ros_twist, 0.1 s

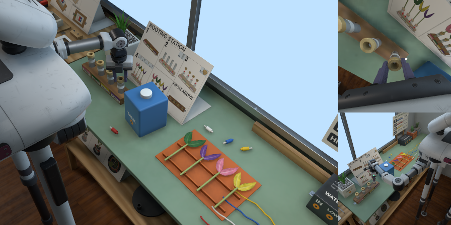R 650 297 116, 4 5 -100, 76 -65 0, 34. Base. Camera -22 -692 1156, 49 48 -72, 75 -66 6

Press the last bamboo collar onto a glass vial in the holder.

twist: {linear: {x: 0.000, y: 0.001, z: -0.016}, angular: {x: 0.03, y: -0.03, z: 0.00}}
gripper: {position: 0.000}
cmd_vel: {linear: {x: 0.000, y: 0.000}, angular: {z: 0.00}}
